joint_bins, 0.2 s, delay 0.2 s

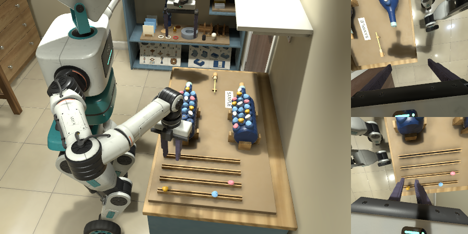R joints 106 69 -103 121 -84 88 -17, 381 -302 153, 0 0 -100, 93 -37 0, 36. L joints 129 66 -116 99 106 -98 114, 431 383 253, 0 0 -100, -99 12 0, 128. Torso joints 340. Base. Camera 385 -976 988, 1 72 -69, 100 -1 0

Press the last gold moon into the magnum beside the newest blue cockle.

116 142 121 127 114 115 138 72 128 128 128 128 128 128 128 255 128 128 128 128
